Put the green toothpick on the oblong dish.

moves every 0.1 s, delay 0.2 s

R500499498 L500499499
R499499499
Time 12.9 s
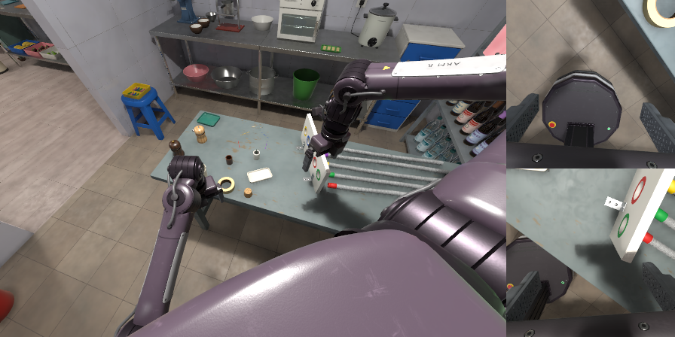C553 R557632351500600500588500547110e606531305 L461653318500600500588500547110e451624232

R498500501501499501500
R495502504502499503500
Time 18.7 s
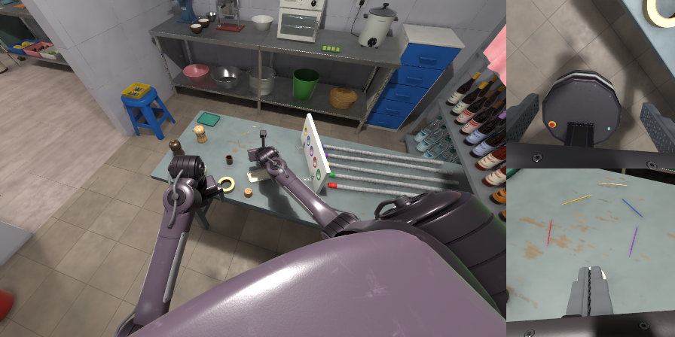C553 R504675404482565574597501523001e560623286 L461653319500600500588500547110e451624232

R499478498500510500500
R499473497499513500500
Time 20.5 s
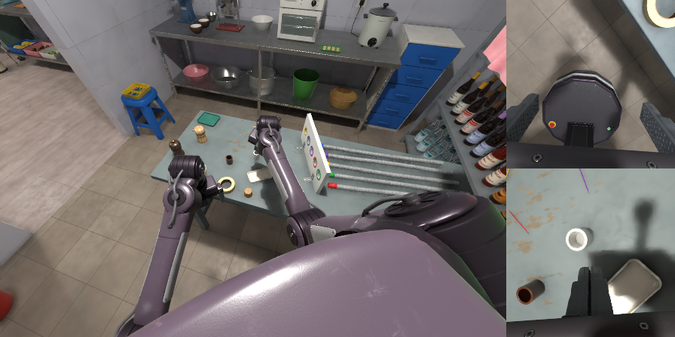C553 R508665391489596526586522455001e536621290 L461653318500600500588500547110e451624232

R502504490486509508500
R502506490487508508500
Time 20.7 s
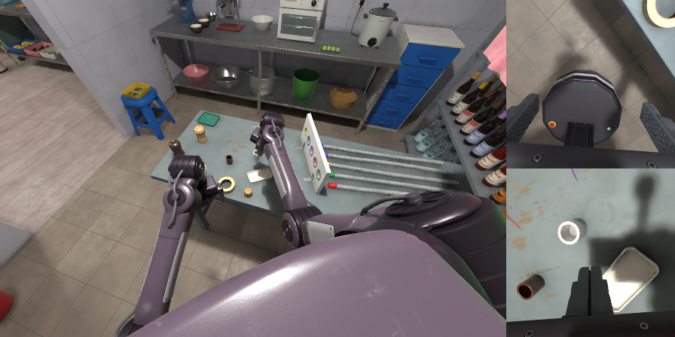C553 R509665389484597517582523447001e534620291 L461653318500600500588500547110e451624232

R502508490487508508500
R502509490487509508500
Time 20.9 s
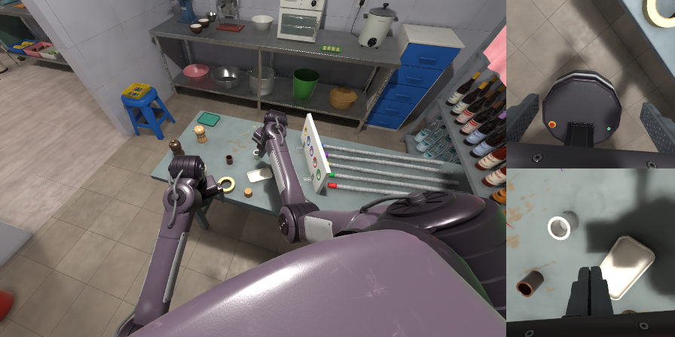C553 R509666387479597508577521439001e531618294 L461653318500600500588500547110e451624232

R502509490487509508500
R502509490486508508500
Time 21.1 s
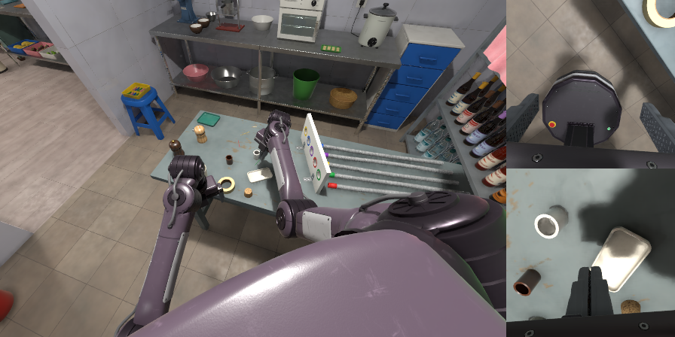C553 R510668385473596499571519433001e530616296 L461653318500600500588500547110e451624232

R502509490486508507500
R503509490487509507500
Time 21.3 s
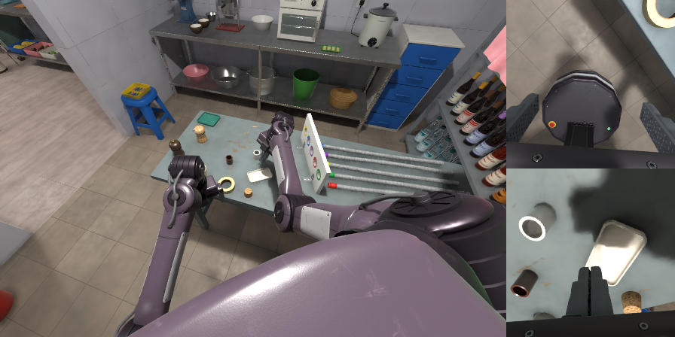C553 R510671383467594491565516426001e529615298 L461653318500600500588500547110e451624232

R503509490488509508500
R501508490488508508500
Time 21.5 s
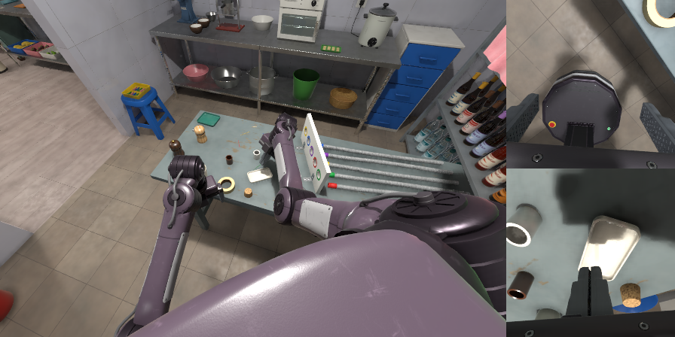C553 R511673381461591483560511421001e529613301 L461653318500600500588500547110e451624232

R501506492490506505500
R501504495494504503500
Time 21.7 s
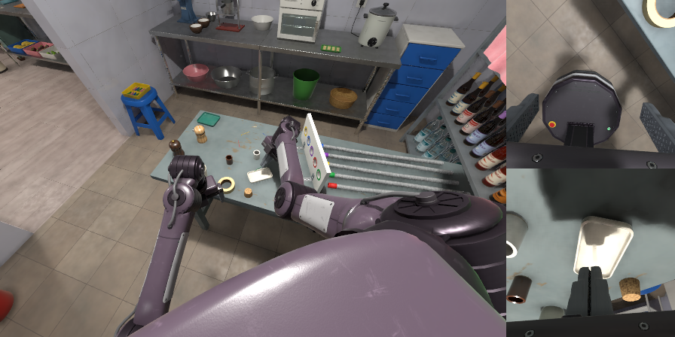C553 R511675380454586478553507416001e529611304 L461653318500600500588500547110e451624232

R500501496497502502500
hold
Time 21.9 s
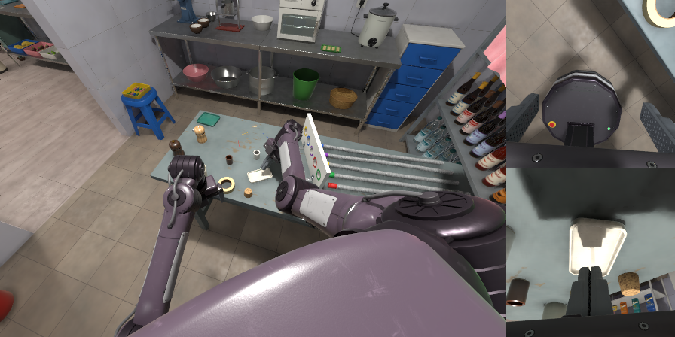C553 R512677378449582473549502413001e530609306 L461653318500600500588500547110e451624232

hold
hold
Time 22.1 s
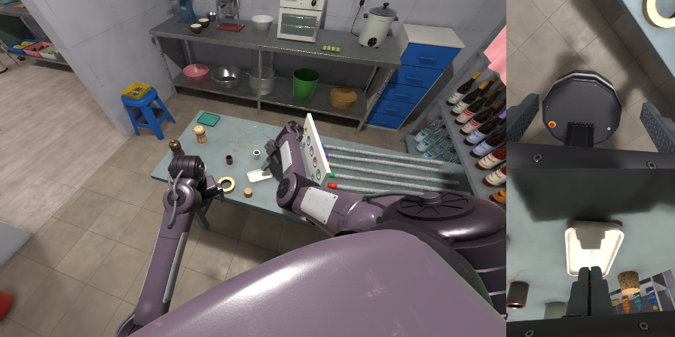C553 R511678377447580472547500412001e530609307 L461653318500600500588500547110e451624232

hold
hold
R500504499
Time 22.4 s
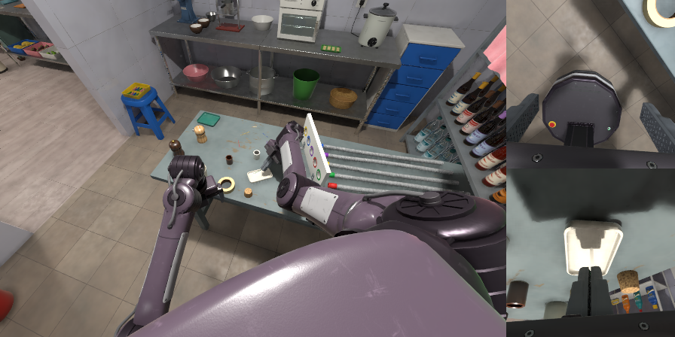C553 R512678378447580472547500412001e530609307 L461653318500600500588500547110e451624232

R501509499
R501512499
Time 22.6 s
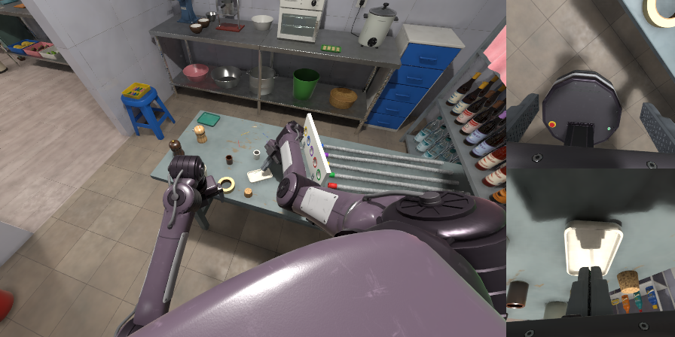C553 R512678378447580472547500412001e530609307 L461653318500600500588500547110e451624232

R501513499
R500510499
